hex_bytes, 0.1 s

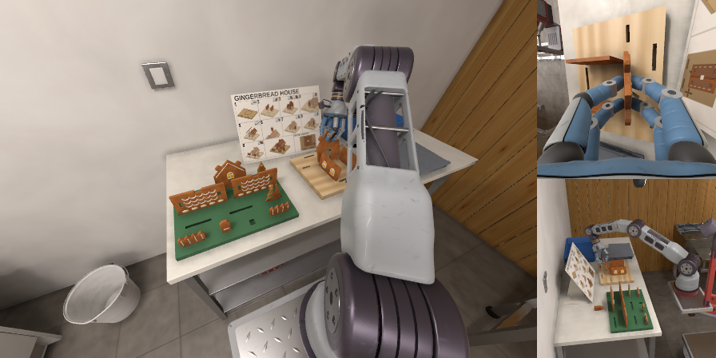R 264 410 686, -14 90 -42, -40 34 85, 3, tips 18 -8 147, 18 11 146, -18 10 147, -18 -9 146. Base. Camera 531, 0 69 72, 100 0 0

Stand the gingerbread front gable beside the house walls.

8007A980E7427F97BDFFF800800800800800800800800800800800800800800800
